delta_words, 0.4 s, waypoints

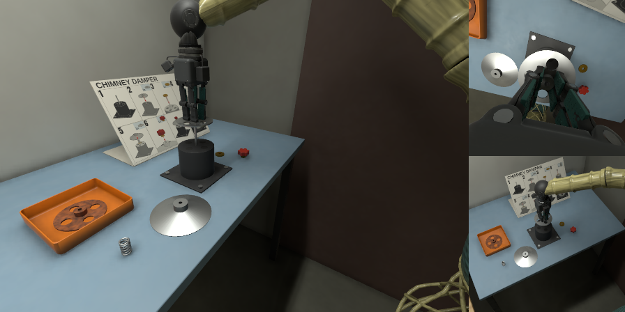R -111 174 614, 1 100 0, 52 0 85, 21. Camera 375, 1 45 89, 100 -3 0

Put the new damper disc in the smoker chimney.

R down 25 tipaway 0 close 9
